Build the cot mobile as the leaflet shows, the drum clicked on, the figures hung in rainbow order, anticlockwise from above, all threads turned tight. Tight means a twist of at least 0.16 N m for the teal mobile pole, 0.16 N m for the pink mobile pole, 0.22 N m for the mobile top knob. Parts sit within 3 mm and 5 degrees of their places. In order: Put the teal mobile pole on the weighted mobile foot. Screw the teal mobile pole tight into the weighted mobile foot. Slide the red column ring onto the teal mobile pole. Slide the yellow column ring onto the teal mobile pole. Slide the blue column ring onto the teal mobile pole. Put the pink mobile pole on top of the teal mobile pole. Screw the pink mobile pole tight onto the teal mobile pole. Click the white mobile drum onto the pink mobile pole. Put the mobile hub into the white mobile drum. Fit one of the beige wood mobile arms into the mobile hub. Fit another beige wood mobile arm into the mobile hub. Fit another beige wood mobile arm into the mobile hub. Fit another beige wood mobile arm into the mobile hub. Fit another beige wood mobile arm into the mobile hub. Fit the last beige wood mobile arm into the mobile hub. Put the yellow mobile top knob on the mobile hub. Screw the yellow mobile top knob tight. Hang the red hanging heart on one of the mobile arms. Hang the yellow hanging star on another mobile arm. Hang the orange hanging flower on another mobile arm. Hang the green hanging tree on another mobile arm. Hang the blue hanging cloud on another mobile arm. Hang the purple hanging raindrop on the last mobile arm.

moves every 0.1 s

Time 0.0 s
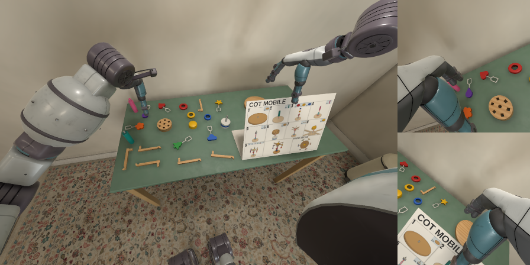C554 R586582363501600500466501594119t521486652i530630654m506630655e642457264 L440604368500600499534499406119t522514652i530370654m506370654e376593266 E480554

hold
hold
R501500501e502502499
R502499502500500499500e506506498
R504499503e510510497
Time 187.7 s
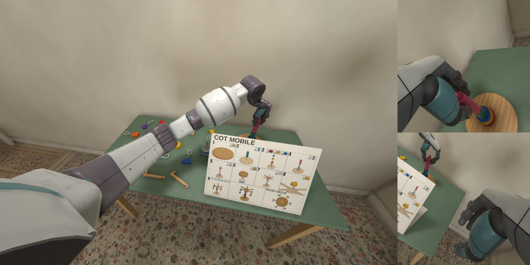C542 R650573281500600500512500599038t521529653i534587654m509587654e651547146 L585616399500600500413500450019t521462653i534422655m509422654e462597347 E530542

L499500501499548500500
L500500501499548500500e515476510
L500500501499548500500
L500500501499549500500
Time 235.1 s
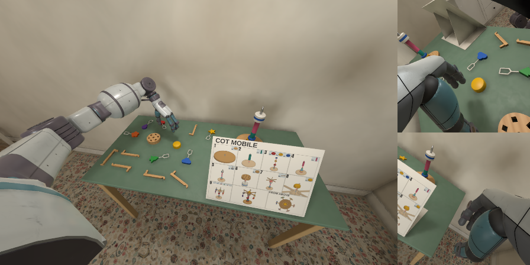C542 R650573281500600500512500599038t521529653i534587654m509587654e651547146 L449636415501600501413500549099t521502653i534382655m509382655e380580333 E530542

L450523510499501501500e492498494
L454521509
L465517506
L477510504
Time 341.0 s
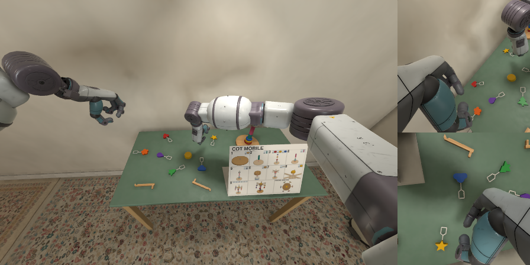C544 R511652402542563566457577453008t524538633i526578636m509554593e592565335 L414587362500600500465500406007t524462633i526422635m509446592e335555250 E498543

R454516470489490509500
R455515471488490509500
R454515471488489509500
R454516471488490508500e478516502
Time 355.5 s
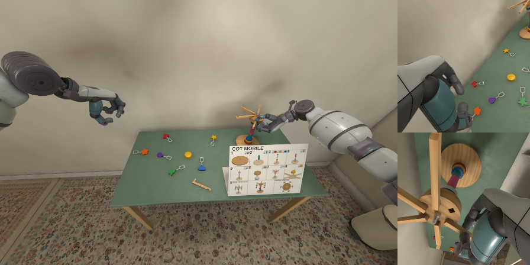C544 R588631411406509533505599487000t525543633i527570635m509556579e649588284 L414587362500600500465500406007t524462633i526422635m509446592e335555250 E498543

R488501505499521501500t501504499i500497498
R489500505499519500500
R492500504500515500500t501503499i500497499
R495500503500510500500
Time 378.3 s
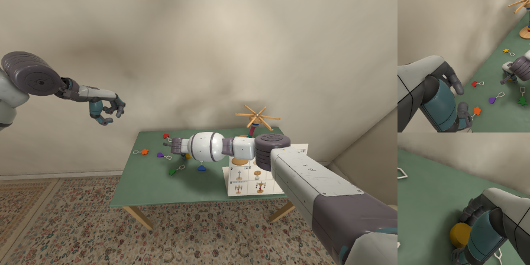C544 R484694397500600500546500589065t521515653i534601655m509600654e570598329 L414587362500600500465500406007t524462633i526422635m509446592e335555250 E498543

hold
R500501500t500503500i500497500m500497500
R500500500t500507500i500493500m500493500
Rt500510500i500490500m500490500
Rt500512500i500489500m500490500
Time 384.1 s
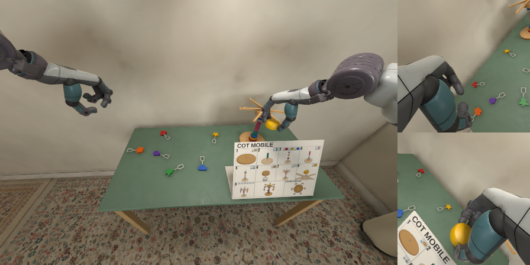C544 R580588358500600500457500590045t521524653i534589654m509589654e671541252 L415568350500600501465501406007t524462633i526422635m509446592e334551244 E498543

Re500521504 Le501522511
Rt502516498e500520504 Le501520511
R500501500e500518505 Le501519510
Re500515504 L500501500e502516510
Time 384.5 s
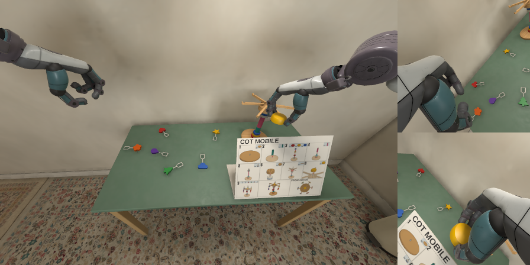C544 R580577354500600500457500590045t521524653i534589654m509589654e671539250 L415557347500600501465500406007t524462633i526422635m509446592e335548244 E498543

Re500511503 Le501512507
R500501500
Re500506502 L500501500e501506504
hold
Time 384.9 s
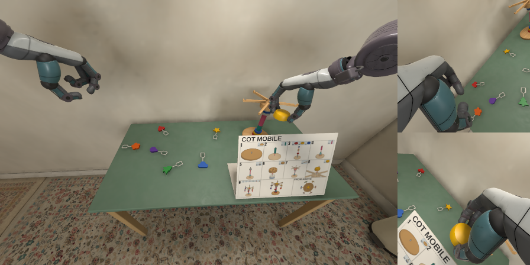C544 R580571352500600501457499590045t521524654i534589654m509589654e671537249 L415551345500600501465501406007t524462633i526422635m509446592e335546245 E498543

L500502500499500500500
hold
hold
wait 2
Lt500501501i499499502
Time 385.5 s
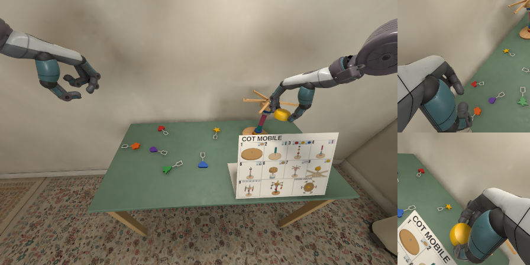C544 R580571352500600500457500590045t521524654i534589654m509589654e671537249 L415551345500600500465500406007t524462633i526422635m509446592e335546245 E498543

Lt501506508i498490511
Lt500522519i495471519
Lt502541518i496460515
Lt500542510i498466506
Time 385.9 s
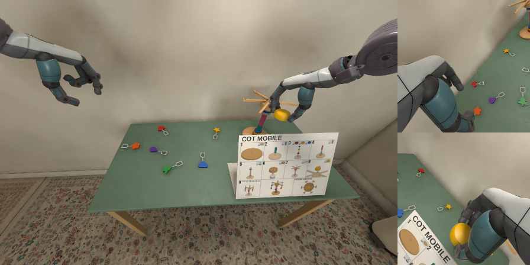C544 R580571352500600500457500590045t521524654i534589654m509589654e671537249 L415551345500600500465500406045t525484651i521392655m509446592e335546245 E498543

Lt498528501i500478498
Lt496511498
Lt497505499
hold
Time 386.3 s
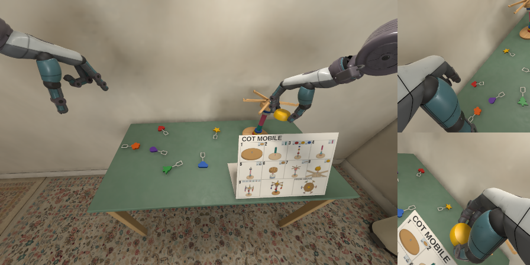C544 R580571352500600500457500590045t521524654i534589654m509589654e671537249 L415551345500600500465500406084t522513652i521371653m509446592e335546245 E498543

hold
Rt503516497i498492499
hold
hold
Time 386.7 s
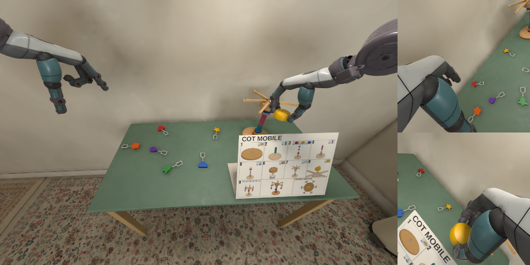C544 R580571352500600500457500590045t523524653i534590655m509589654e671537249 L415551345500600500465500406085t521514652i521370653m509446592e335546245 E498543

hold
hold
Rt500515497
hold
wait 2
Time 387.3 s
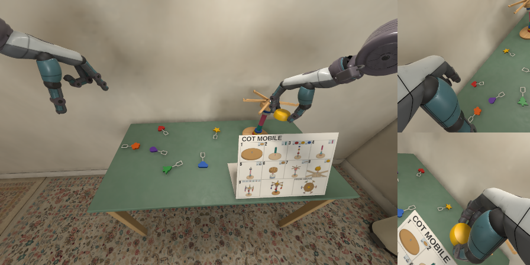C544 R580571352500600500457500590045t522524653i534589655m509589654e671537249 L415551345500600500465500406085t521514652i521370653m509446592e335546245 E498543

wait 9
R503501507500498500500 L506504503499500496500t500492502i500510502
R506502516500497500500 L514508507498500491500t500489502i500513502
R511503530499494500500 L525514514496500485500t500487501i500514501
R516504541499492500500t499515497 L534519519494500480500t500489500i500511500
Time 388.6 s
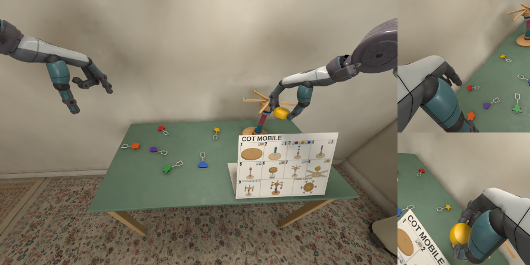C544 R582572358500600500453500588045t522524653i534589655m509589654e670537252 L421554348511599497465501406068t521503654i521384655m509446592e336549248 E498543

R519504549500490500500 L540523523493500477500t500491500i500510500
R521504552501490500500e489500529 L543524524493501476500t500491500i500505500
R521502552501490500500e488499530 L545524523493501476500t500496500i500504500
R521502551501490500500 L545524522493501477500t500497500e514526522
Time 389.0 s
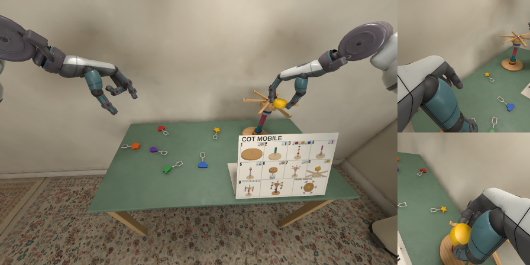C544 R590573378500600499441500581045t520524653i534589655m509589654e666538264 L439562356541590487465503406053t522493654i521393654m509446592e340559256 E498543

R520505551501490500500 L545525522494502479500t500500499i500503500
R520506552501490500500 L546523523494502480500t500492500i501510500m500500498
R520509552500490499500 L547524523493502480500t500499500i500499500m500499500
R520511551501490499500 L547524523493501481500i500497500
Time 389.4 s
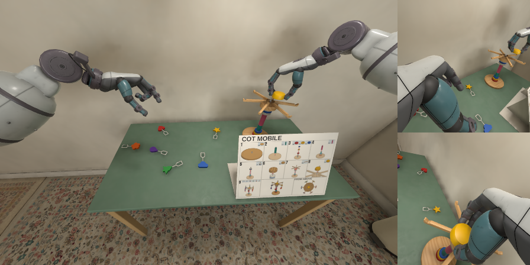C544 R599576399500600499430500572045t520524653i534589655m509589654e658539279 L459571365564573477463503407045t522488653i522399655m509446591e348571267 E498543

R518512548501490500500 L547524523494501482500t500502500
R516513543501491500500e471503538 L548523522494501483500m500500501e531536525
R512511533501493499500t502516497i500493498m499492497 L549522521494501484500e533534524
R508507522501496499500 L549521521494500485500e536534523
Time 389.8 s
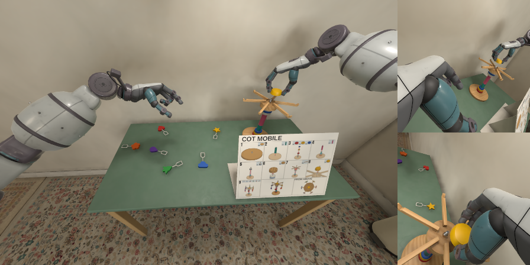C544 R605581416499600499421500562045t520524653i534589655m509589654e647541294 L479580373578554469462503408050t522490653i522394655m509445593e361586277 E498543

R504504510 L549522520494500485500e538535521
L550521520494499486500
L550521520494499487500
L550520520495498488500
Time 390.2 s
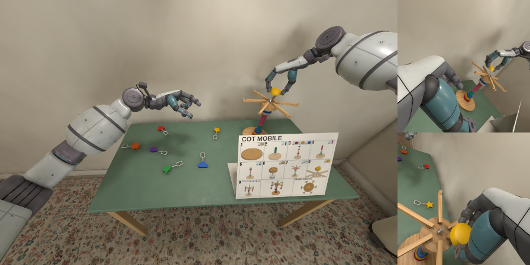C544 R606582419500600500421500561044t521524653i534589654m508588654e645541297 L499587382587535465462502407050t522490653i522394655m509445593e378600286 E498543

L550520520495498488500
L551520519495497488500e545528513
L552518518496496489500
L552518518496495490500
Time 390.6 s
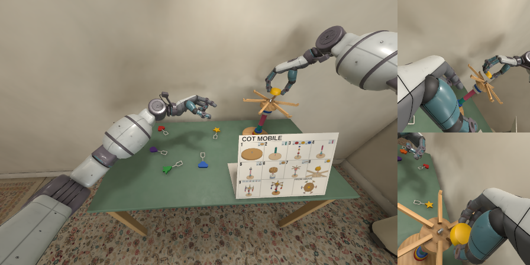C544 R606582419500600500421500561044t521524653i534589654m508588654e645541297 L520594389592518466465502406050t522490653i522394655m509445593e396611292 E498543

L552517518497494490500
L552517517497493491500
L552517516497493492500e548518504
L552515516497492492500e549515503
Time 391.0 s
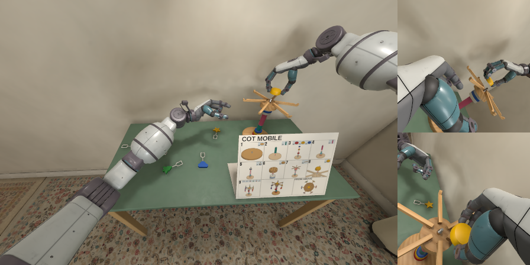C544 R606582419500600500421500561044t521524653i534589654m508588654e645541297 L541600397596504473473501404050t522490653i522394655m509445593e417620294 E498543

L553515516498490492500e551515501
L553515515498489493500e553515498
L553514515499488494500e554513497
L553513514499488494500e556511495
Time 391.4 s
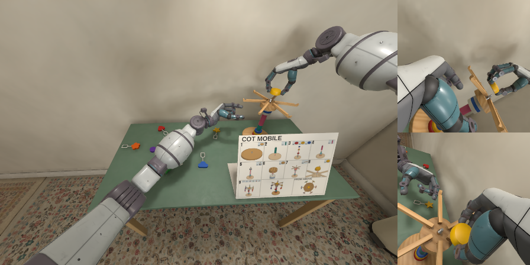C544 R606582419500600500421500561044t521524653i534589654m508588654e645541297 L562606404599493486486501401050t522490653i522394655m509445593e439626294 E498543

L552513512499487495500e557509493
L548510511499487495500e552505494
L536507508500489497500e537501497
L522505506500492499500e521499499
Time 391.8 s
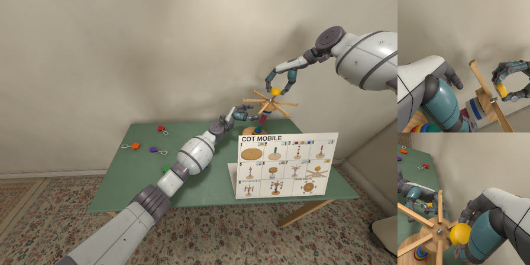C544 R606582419500600500421500561044t521524653i534589654m508588654e644541297 L581610409599486501501500400050t522490653i522394655m509445593e460629292 E498543

L509502504e508498501
Le502499501
R500500500
hold
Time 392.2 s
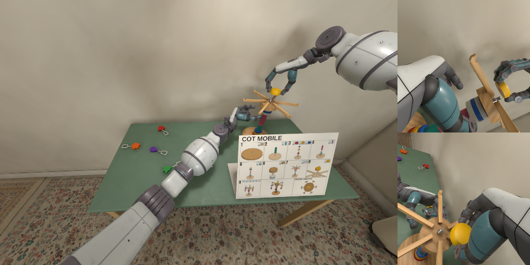C544 R606582419500600500421500561044t521524653i534589654m508588654e645541297 L584611410599486505505500400050t522490653i522394655m509445593e462628291 E498543

hold
hold
R495500494
R490501487500499499500
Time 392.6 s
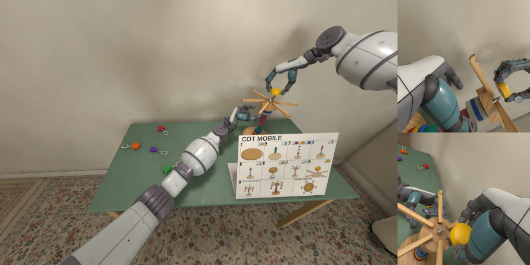C544 R606582418500600500421500561044t521524653i534589654m508588654e645541296 L583611410599486505505500400050t522490653i522394655m509445593e462628291 E498543

R486502480
R484504478499500499500
R488506484
R494508492 L500500500
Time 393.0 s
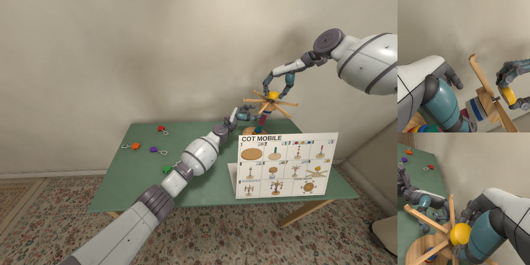C544 R600583411501600499420502561044t521524653i534589654m508588654e650542291 L583610410599486505505500400050t522490653i522394655m509445593e462628292 E498543

R498509499
R499508500
R500505500
hold
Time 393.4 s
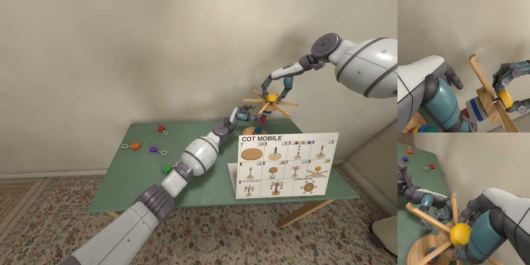C544 R600586410501600499420501561044t521524653i534589654m508588654e650544290 L583611410599486505505500400050t522490653i522394655m509445593e462628292 E498543

R501501500
hold
R500501500
Rt501515498i498492499m501493498
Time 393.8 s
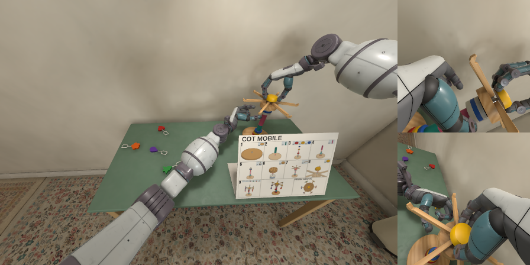C544 R600587410501600499420501561044t521524653i534589654m508588654e650544291 L583611410599486505505500400050t522490653i522394655m509445593e462628292 E498543

hold
hold
R500501500
R500503500
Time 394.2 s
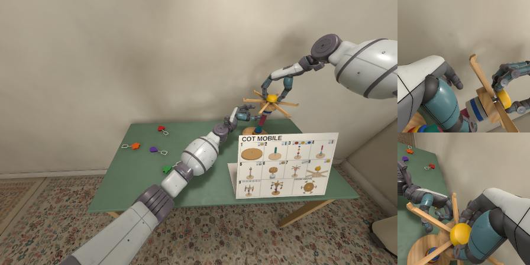C544 R600587410501600499420501561044t521524653i534589655m509588654e650544291 L583610410599486505505500400050t522490653i522394655m509445593e462628292 E498543

R500504500
R501504500
hold
hold
hold
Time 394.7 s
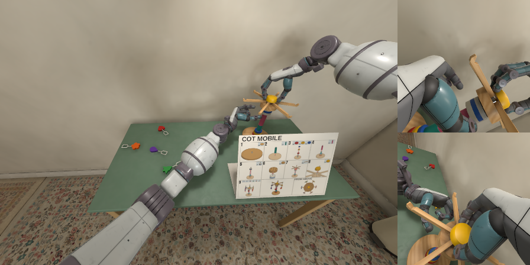C544 R600588410501600499420501561044t521524653i534589655m509588654e650544291 L583610410599486505505500400050t522490653i522394655m509445593e462628292 E498543

R501502500500506500500 L503500500e500499501
R501501500500513500500t501513498i499493499m500494498e507495491 L506499499e501498502
R501501500500524500500t501512498i499494499 L508499498e502497503
R500501500500533500500 L509499498e503497503
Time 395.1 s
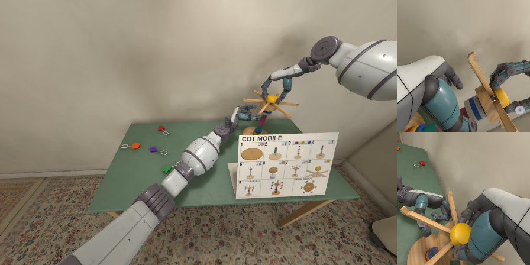C544 R600588410501600499432501573045t521524653i534589655m509589654e652543288 L585610409599486505505500400050t522490653i522394655m509445593e463628292 E498543

R500501500500538500500 L509499498e504497502
R500502500500540500500t501511499m500494499 L509499499e505497502
R501502500500540500500e504501495 L509499500e506496503
R500502500501541500500e499515502 L510500500e507496503
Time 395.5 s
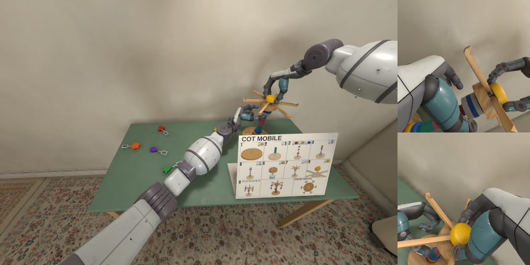C544 R600588410500600498473502596045t521523653i534589655m509589654e655540283 L588610409599486505505500400050t522490653i522394655m509445593e465627293 E498543

R500502500500544499500t501511498i499495499e492527511 L511499501e508496503
R500502500500548499500m500495498e484529520 L512499501500500500500e509496503
R500503500500553499500 L512498501e509496503
R500502501500556499500t501509499i499496499m500496499 L513498501e510495503
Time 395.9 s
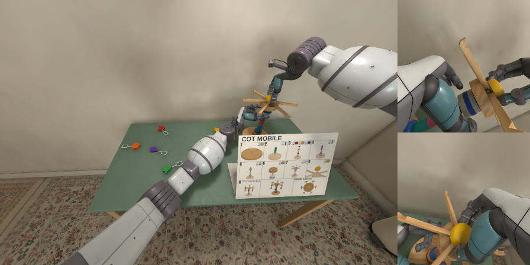C544 R600588410498600499543501590045t521523653i534589655m509588653e650549290 L593609409599486505505500400050t522490653i522394655m509445593e468625294 E498543

R499502501499557499500t500503500i500499500m500499500 L511499501e509496503
R499502501499552499500t500500501i500501500m500500501 L508500501t500499500i500502500e505496502
R499502500499516498500t500499500m500501500 Lt500495500i500505500e502498502
R500501500499474498500i500501500m500501500 Lt500492500i500508500
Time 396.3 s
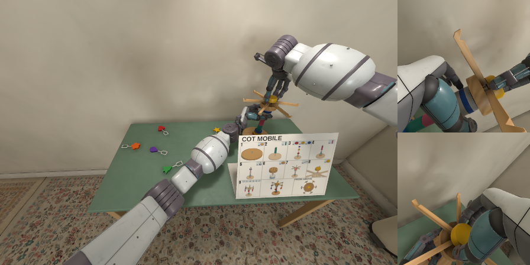C544 R600588410498600500586501551047t521522654i534589654m509590654e640550301 L597609409599486505505500400048t521489653i522396655m509445593e472624294 E498543

R502500498500448499500i500502500m500501499 Lt500490500i500510500
R502498498501442500500t500498500i500504500m500503500e534499460 L502498498t500489500i500511500
R501499499501445501500t500495499i500509500m500507500e528493466 Lt500490500i500506500
R499498501501450501500t500494500i500508500m500507501 Lt500502500i500502500
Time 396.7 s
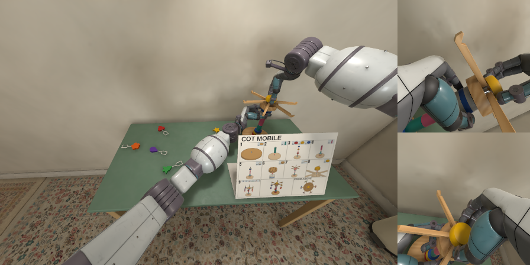C544 R600588410501600499530501595054t522519653i534594655m509593654e651549288 L596609409599486505505500400031t522476653i521405655m509445593e470624295 E498543

R499499501501454501500t500497500i500505500 Lt500501499i501504499m500500498
R500499500501456501500i500501500 Lt500496499i501508499m500501496
R501500500501457502500t500501500m500501500e502502497 Li501509499
R501500500500458502500 Lt500491499i501512499m500500496
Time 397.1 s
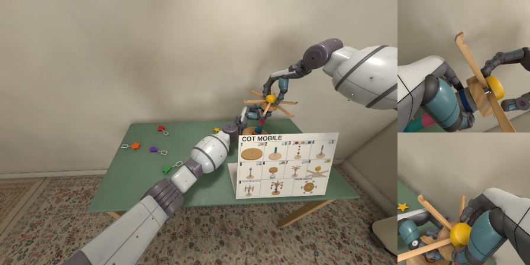C544 R600588410501600499469501595062t521516653i534599654m509598654e654549284 L597609409599486505505500400030t522477653i522406654m509446590e470624295 E498543

R500500500500458501500 Li501512499m500500496
R499500501500458501500 Lm500500496
R499500501500457501500t500503500i500497500m500497500 Lt501492499m500500496
R500499501500454501500t500505500i500495500m500495500 Lm500500496
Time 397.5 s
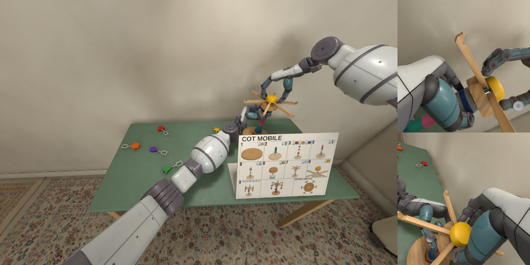C544 R600588410501600500421501562060t521517653i534598655m509598654e649552290 L597609409599486505505500400029t521476653i522407655m509446585e471624295 E498543

R499500500500452501500t500505500i500495500 Lm500500496
R499500500500448500500t500504500i500495500m500495500
R498500500499445500500t500504500i499500500 Lm500499497
R498499500499458500500t500501500i500499500m500499500
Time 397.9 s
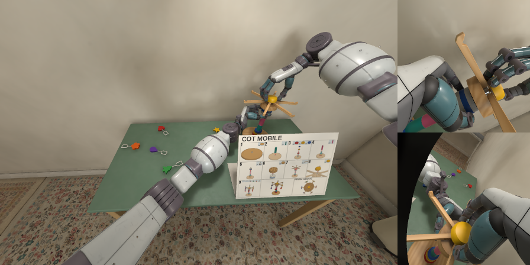C544 R600588410500600501400500496050t522523653i534593655m509592655e633552307 L597609409599486505505500400029t521476653i522407655m509446580e470624295 E498543

R498499500499480499500t500504499i500498499m500498499
Rt500509499i500494500m499495499
Rt500510499i499494500
Rm500495499
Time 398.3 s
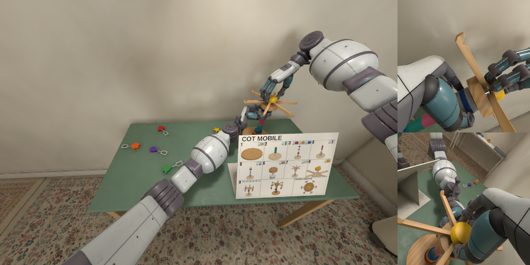C544 R600588410500600500402500478045t521525653i534592655m509591654e627550312 L597609409599486505505500400030t522476653i522407655m509445579e470624295 E498543

R500499500500506500500i500494499m500495499e508498494
R500499500500526500500t501506499i500496499m500496499
R501499499500546500500t501504499i500497499m500497499
R502499498500553501500t501503500i499498500m500499500e550510453
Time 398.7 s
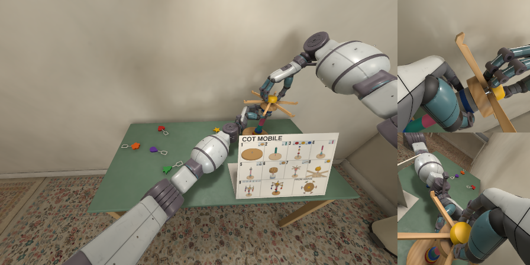C544 R600588410501600499401501510045t521525653i534591654m509590654e636552304 L597609409599486505505500400030t522476653i522408655m509445579e471624295 E498543

R501499499501551501500t501502500
R499499499501547501500t501501500i499498500m500499500
R499499499501545501500
R499499499501543501500t501501500i500499500e522492473
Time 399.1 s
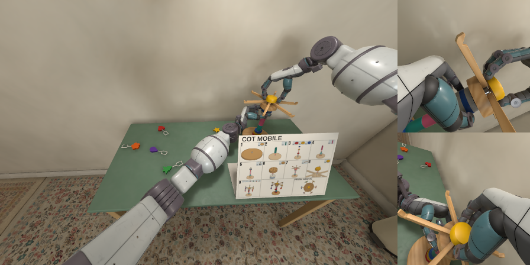C544 R600588410501600499429502570046t521524653i533591655m509590654e650553289 L597609409599486505505500400030t522476653i522407655m509445579e471624295 E498543

R499499500501542501500m501500500
R499499500501542500500e509500487
R499500500501542500500e502511495
R499500500501543500500t501501500
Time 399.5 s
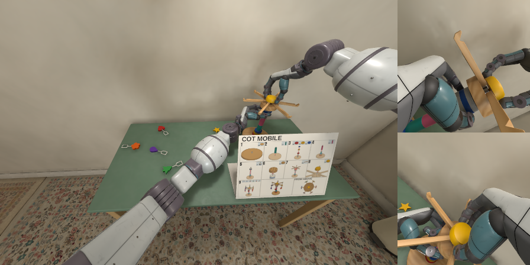C544 R600588410500600499479501598047t521523653i534591655m510590654e654552284 L597609409599486505505500400030t522476653i522407655m509445579e471624295 E498543

R499500500501545500500m499500500
R498499500501548499500
R498500500500552499500t500502500
R498500501500556499500e470502536
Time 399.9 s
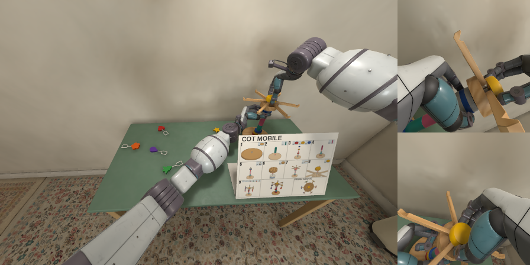C544 R600588410499600500544501590048t521522654i534591655m509590654e650554290 L596609409599486505505500400030t522476653i522407655m509445579e471624295 E498543

R499501501499559499500t501500500i500502500m500502500
R498500501499550498500t501497500i500506500m500506500
R498500501499510498500t502496500i500508500m500508500e491499510
R500499500500468498500t501496500
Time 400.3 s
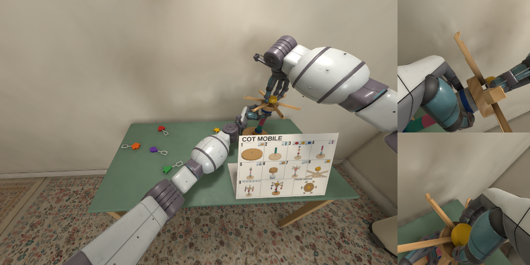C544 R599588410499600500585501553056t521519654i534596655m509595654e639555301 L597609409599486505505500400030t522476653i522408655m509445579e472624294 E498543

R504499497500446499500
R502499497501442500500e534497460 Lt499491499m500499499
R500499500501446501500e527492467
R499499501501450501500
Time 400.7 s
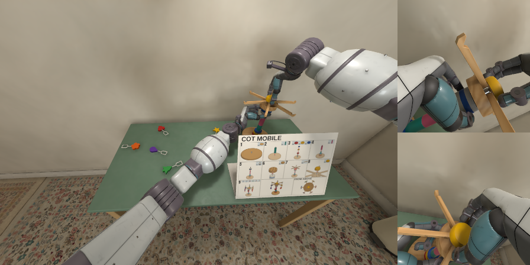C544 R600588410501600499526500597061t521517654i534599655m509598654e651553288 L596609409599486505505500400030t521476653i521407655m509444578e470624295 E498543

R499499500501453501500e512497484
R500500500501455502500
R501499500501457502500
R500500500500458502500
